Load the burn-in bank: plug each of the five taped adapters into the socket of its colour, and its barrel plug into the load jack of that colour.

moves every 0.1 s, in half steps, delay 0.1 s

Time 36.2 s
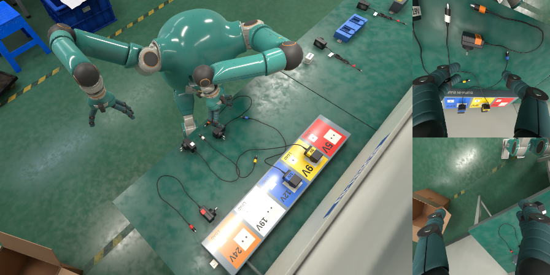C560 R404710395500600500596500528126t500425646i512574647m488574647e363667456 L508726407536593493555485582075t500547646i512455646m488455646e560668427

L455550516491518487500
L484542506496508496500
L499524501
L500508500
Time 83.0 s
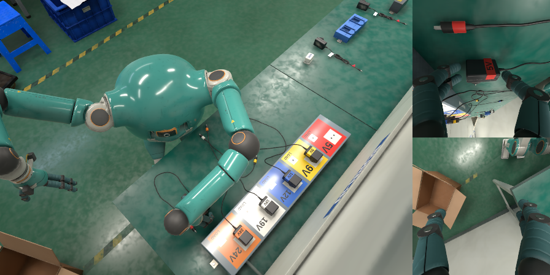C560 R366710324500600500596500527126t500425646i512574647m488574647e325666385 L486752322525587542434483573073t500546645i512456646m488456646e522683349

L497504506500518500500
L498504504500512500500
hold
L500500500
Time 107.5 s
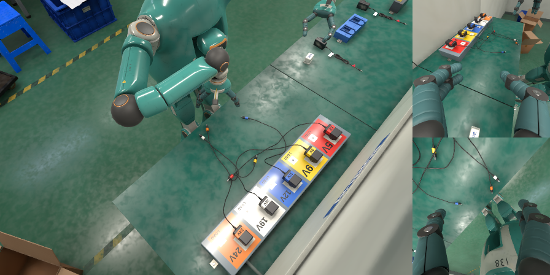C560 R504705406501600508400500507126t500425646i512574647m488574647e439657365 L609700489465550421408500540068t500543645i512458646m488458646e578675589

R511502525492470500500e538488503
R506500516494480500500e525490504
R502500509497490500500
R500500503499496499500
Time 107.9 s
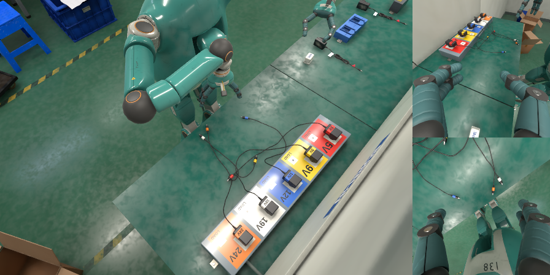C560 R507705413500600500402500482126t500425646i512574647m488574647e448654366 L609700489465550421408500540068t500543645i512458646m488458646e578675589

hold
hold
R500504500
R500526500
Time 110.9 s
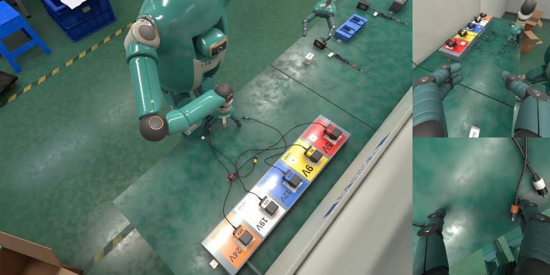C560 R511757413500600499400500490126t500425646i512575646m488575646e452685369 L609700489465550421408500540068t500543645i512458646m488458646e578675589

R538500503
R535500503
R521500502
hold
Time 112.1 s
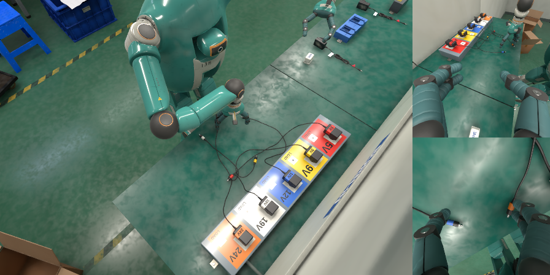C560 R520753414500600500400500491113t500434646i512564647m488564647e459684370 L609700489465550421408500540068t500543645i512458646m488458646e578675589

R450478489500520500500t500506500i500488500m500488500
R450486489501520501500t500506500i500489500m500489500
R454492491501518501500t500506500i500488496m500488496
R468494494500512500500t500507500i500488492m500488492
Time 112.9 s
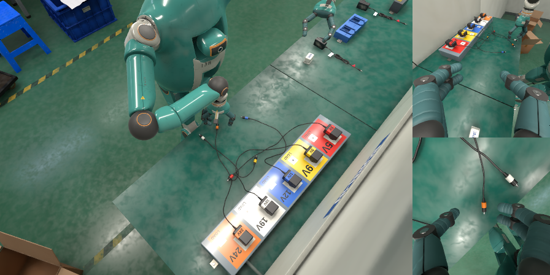C560 R506745411501600500401501511066t500451646i512534636m488535636e445678366 L609700489465550421408500540068t500543645i512458646m488458646e578675589

Rt500511487i500494499m500494499
Rt500511489i500494499m500494499
Rt500509493i500495500m500495500
Rt500507497m500496500
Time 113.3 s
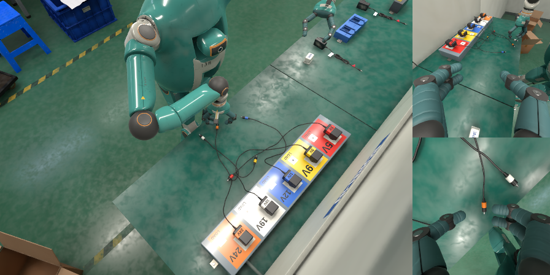C560 R506745411500600500401500511042t500465634i512525631m488525631e445678366 L609700489465550421408500540068t500543645i512458646m488458646e578675589

Rt500506499i500498500m500498500
Rt500505500
R500504500t500504500i500499499m500499499
R494522503i500500499m500499500
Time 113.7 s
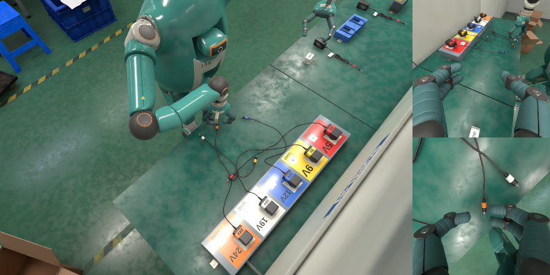C560 R506745411500600500401500511028t500475629i512521631m488521631e445678366 L609700489465550421408500540068t500543645i512458646m488458646e578675589

R490544504t500502499i500498499m500497499
R493556504t500505497i500495498m500495498
R496556501t500501500i500501500m500501500
R499544501500498500500t500500501i500502501
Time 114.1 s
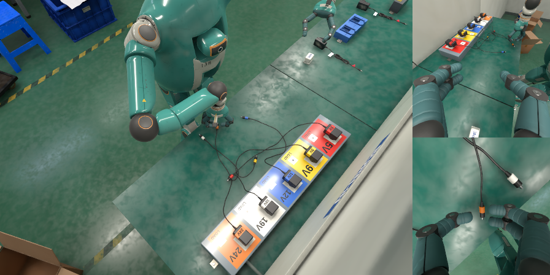C560 R504754411500600500401500511023t500478628i512519629m488518630e445683367 L609700489465550421408500540068t500543645i512458646m488458646e578675589

R499532501
R500520500500500500500
R500512500
hold
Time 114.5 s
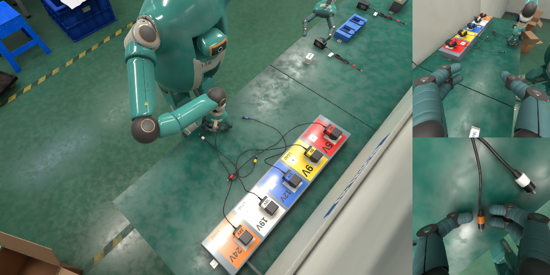C560 R504761411500600500401500510024t500479629i512520630m488520630e444688368 L609700489465550421408500540068t500543645i512458646m488458646e578675589

Ri500500501m500500501
hold
Rt500499502i500500502
hold
Rm500501502
Rt500504501i500497501m500497501
R500504500i500496501m500496501
R500502500t500504500i500495500m500495500
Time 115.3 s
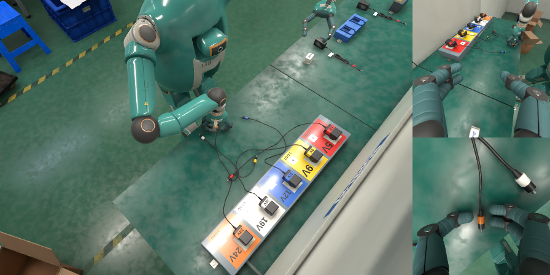C560 R504761411500600500401500510024t500479629i512520630m488520630e444688368 L609700489465550421408500540068t500543645i512458646m488458646e578675589

Rt500503500i500495500m500495500
R500504500t500503500i500495500m500495500
Ri500496500m500495500
Rt500503500i500496500m500495500
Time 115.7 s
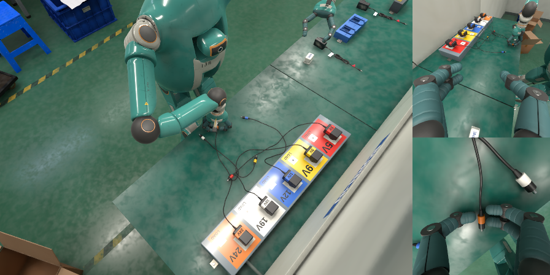C560 R504761411500600500401500510014t500484629i512514630m488514630e444688368 L609700489465550421408500540068t500543645i512458646m488458646e578675589

Rt500503500i500496500m500496500
Rt500504501i500496501m500500501
Rt500498501i500496501
Rt500500499i500501500m500499500
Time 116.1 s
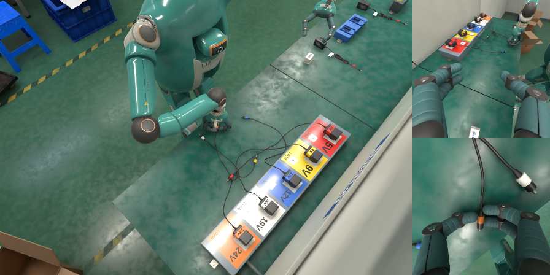C560 R504761411500600500401500510007t500486629i512510630m488511630e444688368 L609700489465550421408500540068t500543645i512458646m488458646e578675589

Rt500503498i500498499m500497499
Rt500505497i500497498m500495498
R500498500t500507497i500495498m500494498
R500476500t500512493i500491495m500490495
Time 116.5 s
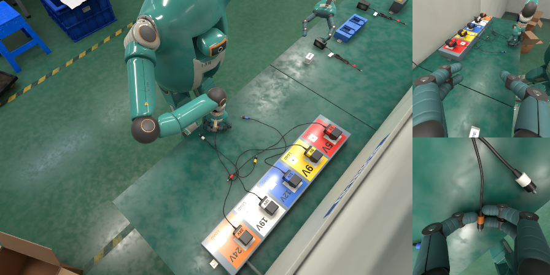C560 R504761411500600500401500510006t500486629i512509630m488511630e444688368 L609700489465550421408500540068t500543645i512458646m488458646e578675589

R500448497t500516490i500488493m500486492
R499426493499498501500t500516490i500487493
R500418482496494501500m500486492e499440487
R498424450489482502500
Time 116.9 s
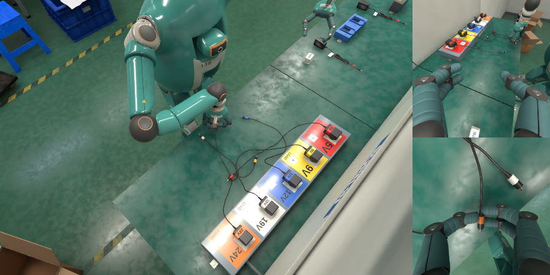C560 R504751411500600499400500510003t500489628i512508630m488510630e444682367 L609700489465550421408500540068t500543645i512458646m488458646e578675589

R497434419480470502500t500515490i500487492m500485492
R495444399476464500500
R494452389473462500500
R494456386470460497500
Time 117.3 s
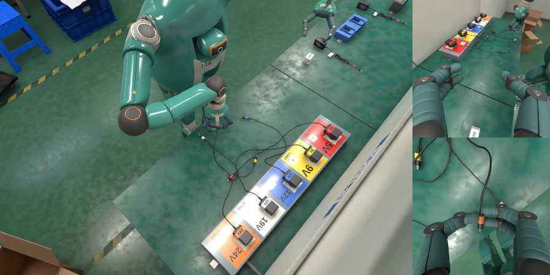C560 R503736394501599486401499490003t500489628i512508630m488510631e438668364 L609700489465550421408500540068t500543645i512458646m488458646e578675589

R495458384468460494500
R495462384465462491500
R493470385462464488500
R492482383458466481500
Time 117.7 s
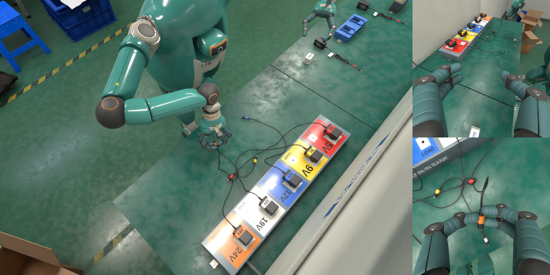C560 R502726368511593465408497462003t500489628i512508630m488510631e425659366 L609700489465550421408500540068t500543645i512458646m488458646e578675589

R492490381454470476500e422482524
R490500382453474472500
R491508392455476471500
R494514430470484479500
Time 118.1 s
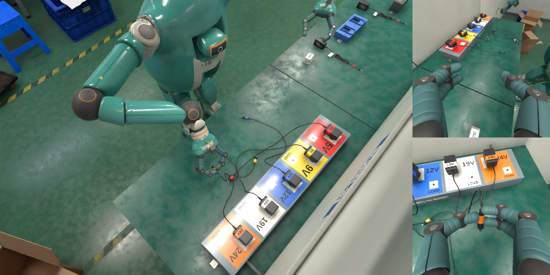C560 R501723340536573442418495443003t500489628i512508630m488510631e409656371 L609700489465550421408501540068t500543645i512458646m488458646e578675589

R497508467484492488500
R502506485490496492500
R513508491493494493500e493542501
R515508492493494493500e481572506
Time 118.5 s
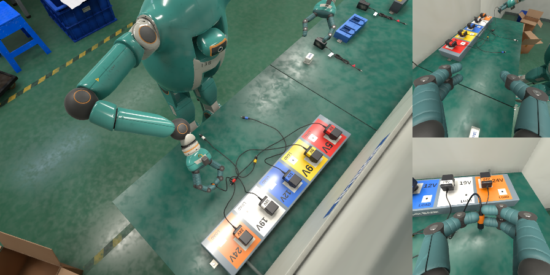C560 R500724329548558434422493437003t500489628i512508630m488510631e404658372 L609700489465550421408500540068t500543645i512458646m488458646e578675589

R498506483490498492500e467584517
R505496485489496491500e472596523
R515498489490494492500e480618529
R500500479490498492500e482628543
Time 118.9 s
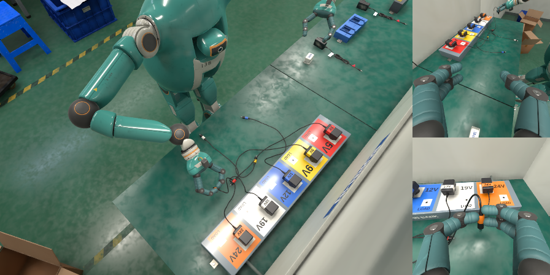C560 R502725327554551433425494435003t500489628i512508630m488510631e398676375 L609700489465550421408500540068t500543645i512458646m488458646e578675589

R487498471490502492500e487622552
R493494477490500492500e502612552
R495500480489498494500e514606552
R494504460482496486500e524614565
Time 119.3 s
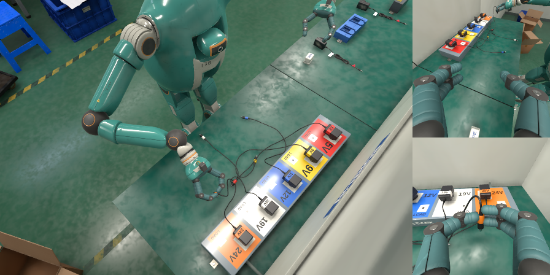C560 R501726322557545431425494434003t500489628i512508630m488510631e396702385 L609700489465550421408500540068t500543645i512458646m488458646e578675589

R492512429469492474500e535608568
R493518409461488468500e542574546
R500522408463488468500e545532508
R512522411468488470500
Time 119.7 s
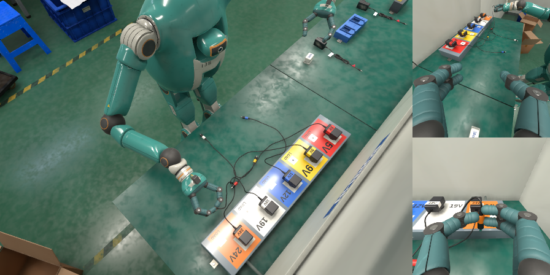C560 R499729309566522428428492431003t500489628i512508630m488510631e403722397 L609700489465550421408500540068t500543645i512458646m488458646e578675589

R524520425478492482500
R534518439490498492500e558474451
R529524463e544480465
R511532485e525490483
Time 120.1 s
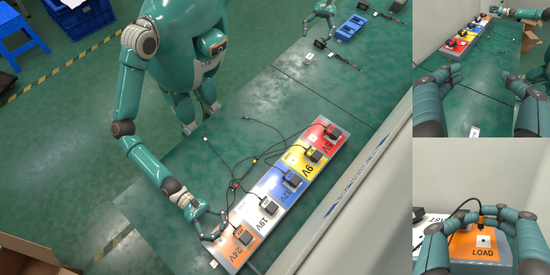C560 R503733293572501431431491428003t500489628i512508630m488510631e415719389 L609700489465550421408500540068t500543645i512458646m488458646e578675589

R502524496e509498495
Re503500497
hold
hold
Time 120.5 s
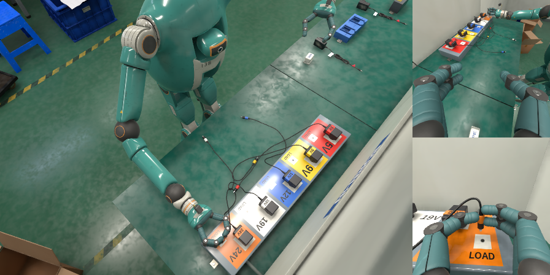C560 R506738290572500431431491428003t500489628i512508630m488510631e418718386 L609700489465550421408500540068t500543645i512458646m488458646e578675589

hold
hold
hold
R497504503t500518487i500485490m500483489
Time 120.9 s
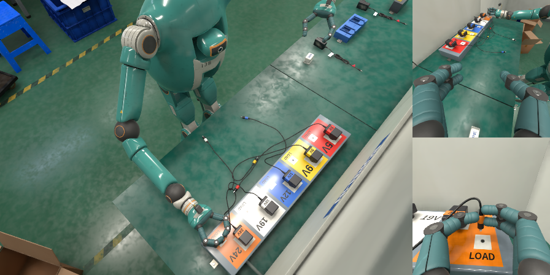C560 R506738290572500431431491428003t500489628i512508630m488510631e418718386 L609700489465550421408500540068t500543645i512458646m488458646e578675589

R493506504501500499500t500520485i500483489m500481488
R491506502
R491506502t500521485i500483489
R490508504
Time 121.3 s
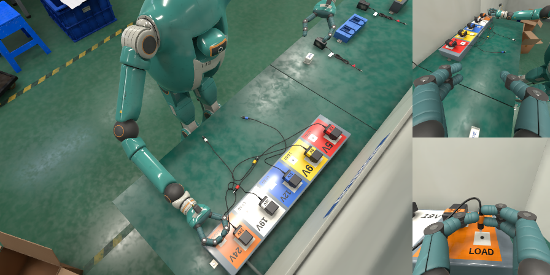C560 R505739291572500431431492428003t500489629i512508630m488509631e417718387 L609700489465550421408500540068t500543645i512458646m488458646e578675589

R491508502501500499500
R497508500
R501510499
R504510496
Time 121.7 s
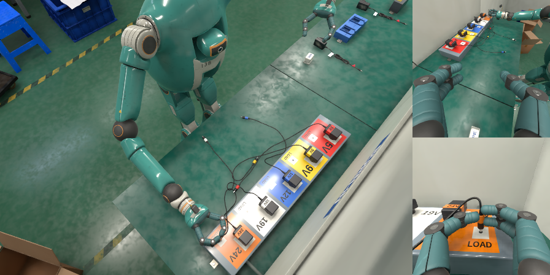C560 R503741291572500431431493428002t500489629i512508630m488510631e416718387 L609700489465550421408500540068t500543645i512458646m488458646e578675589

R504508496
R501508499
R500510500
R499518501501500501500
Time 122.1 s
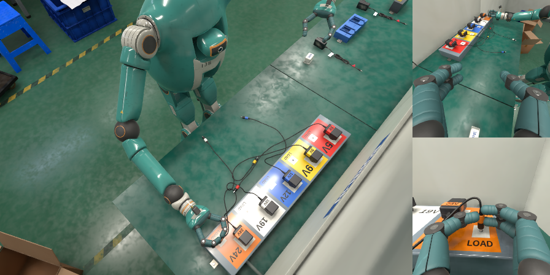C560 R504742291572500431431493428002t500489629i512508630m488510631e418718387 L609700489465550421408500540068t500543645i512458646m488458646e578675589

R497524503
R496530504t500521484i500482489m500480487
R496534504
R496532504
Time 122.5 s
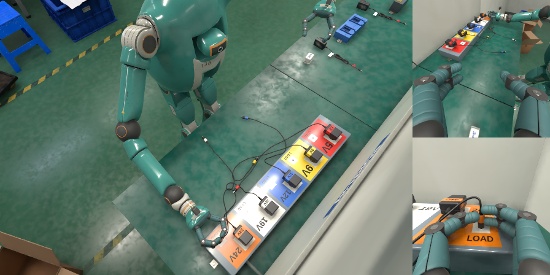C560 R504744291572499431431493428002t500489629i512508630m488510631e419719387 L609700489465550421408500540068t500543645i512458646m488458646e578675589

hold
hold
hold
hold
R497520503
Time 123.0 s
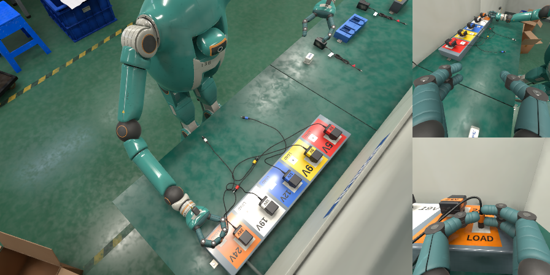C560 R504744291572498431431493428002t500489629i512508630m488510631e419718386 L609701489465550421408500540068t500543645i512458646m488458646e578675589

R499508501
R500502500
R500498500
hold
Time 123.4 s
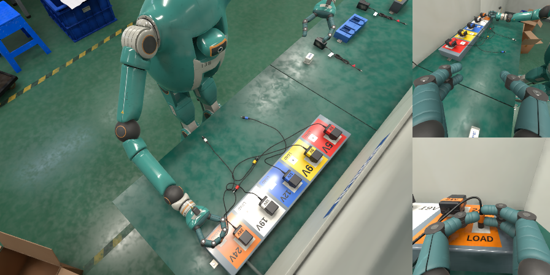C560 R504744291572500431431493428002t500489629i512508630m488510631e418719387 L609701489465550421408500540068t500543645i512458646m488458646e578675589

R500498500
hold
hold
R500502503t500521483i500482488
R500504503t500515488i500488492m500486490
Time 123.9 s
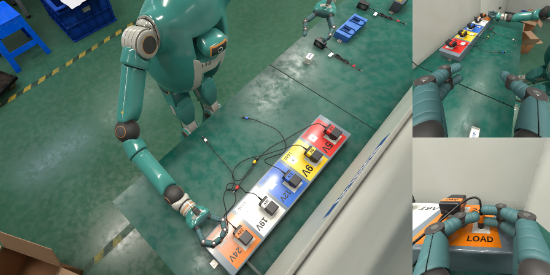C560 R504744291572501431431493428002t500489629i512508630m488510631e418719387 L609700489465550421408500540068t500543645i512458646m488458646e578675590

R499506501t500502496i500500497m500498496
Rt500493500i500509500m500507499
Rt500491500i500511500m500508499
Rt500491502i500511502m500508500
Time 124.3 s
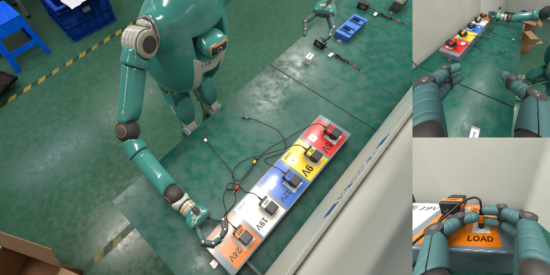C560 R504744291572500431431493428005t500488629i512509629m488511631e418719387 L609700489465550421408500540068t500543645i512458646m488458646e578675589

Rt500496501i500505501m500504500
Rm500501500
R494498508t500494500i500506500m500506500
R481496520t500486502i500514502m500514502
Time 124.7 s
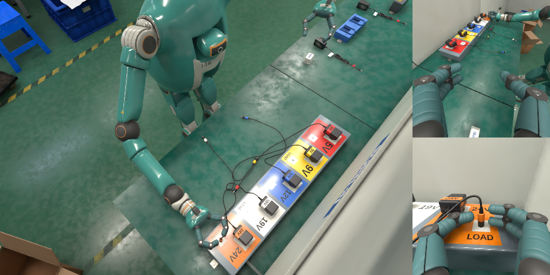C560 R504745291572501431431493428022t500480630i512519631m488519630e418719387 L609700489465550421408500540068t500543645i512458646m488458646e578675589

R470494527t500483508i500522513m500522513
R469492531t500482513i500519514m500519514
R467490532t500488511
R466484534m500504504
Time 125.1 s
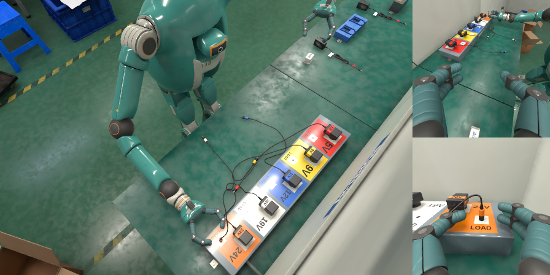C560 R498743296572501431431493428059t500463637i512539642m488539641e410721392 L609700489465550421408500540068t500543645i512458646m488458646e578675589

R464474535
R463464539
R463458539
R463458539t500499500
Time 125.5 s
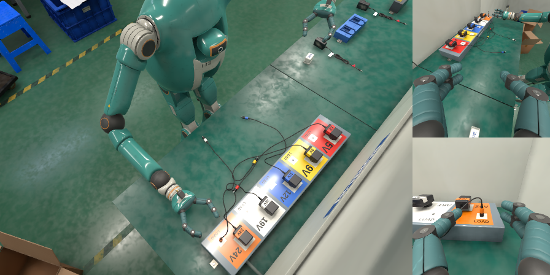C560 R490738304572501431431493428069t500456644i512543645m488543645e399722400 L609700489465550421408500540068t500543645i512458646m488458646e578675589

R466462536
R472468528
R482478519
hold
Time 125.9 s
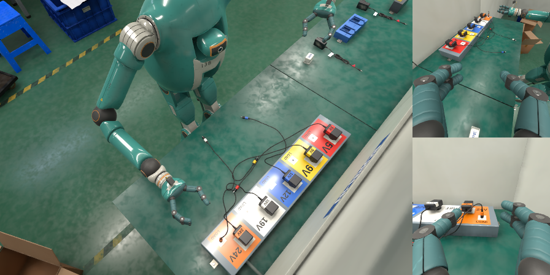C560 R483730311572501430431493428070t500456644i512543645m488543645e390722407 L609700489465550421408500540068t500543645i512458646m488458646e578675589

R499500501
hold
hold
R511498512511494512500t500506494i500491489m500492489
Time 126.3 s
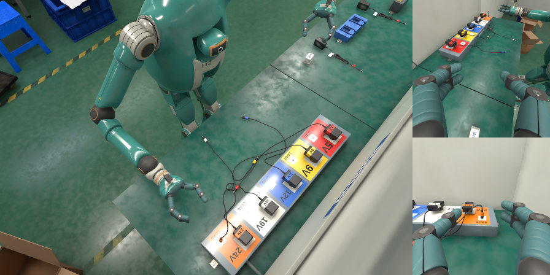C560 R481728313572501431431493428070t500456644i512543645m488543645e389722409 L609700489465550421408500540068t500543645i512458646m488458646e578675589

R524496524523488525500t500511489i500488486m500488486
R536492534532484538500t500512486i500489487m500489487e480436451
R545494543540480550500t500509491i500490494m500490494e486404421
R550494549541478557500t500505495i500490498m500490498
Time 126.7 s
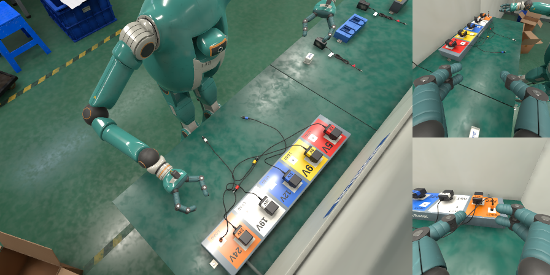C560 R486727318575523438438493422048t500466634i512531633m488531633e386714403 L609700489465550421408500540068t500543645i512458646m488458646e578675589

R548498551539476561500i500495499m500494499
R546492545534474561500t500503500i500495500m500494500
R543496542527474559500t500505500i500495500m500495500e586444425
R547498546520466558500t500508500m500496500e605478437
